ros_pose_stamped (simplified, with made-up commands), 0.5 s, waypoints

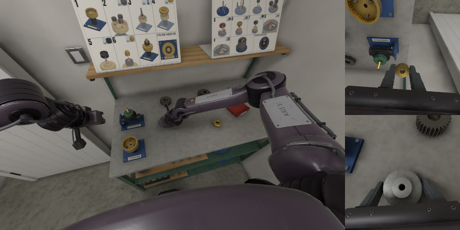R 572 -59 884, 54 18 -82, 31 -95 0, 81. L 488 245 1080, 52 1 -85, 1 100 1, 28. Base. Head -12 51. Camera 131 -15 1497, 61 -13 -78, -21 -98 0
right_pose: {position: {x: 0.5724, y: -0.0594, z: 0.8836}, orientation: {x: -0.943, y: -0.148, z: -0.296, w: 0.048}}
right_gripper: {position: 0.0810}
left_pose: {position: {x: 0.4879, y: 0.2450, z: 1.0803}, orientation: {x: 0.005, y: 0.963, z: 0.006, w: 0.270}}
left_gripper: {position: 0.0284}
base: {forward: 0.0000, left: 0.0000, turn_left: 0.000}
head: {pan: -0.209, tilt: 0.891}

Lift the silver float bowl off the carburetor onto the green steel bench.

right_pose: {position: {x: 0.5683, y: -0.0614, z: 0.9059}, orientation: {x: -0.943, y: -0.148, z: -0.295, w: 0.048}}
right_gripper: {position: 0.0850}
left_pose: {position: {x: 0.4880, y: 0.2453, z: 1.0803}, orientation: {x: 0.005, y: 0.963, z: 0.006, w: 0.270}}
left_gripper: {position: 0.0163}
base: {forward: 0.0000, left: 0.0001, turn_left: 0.000}
head: {pan: -0.207, tilt: 0.891}
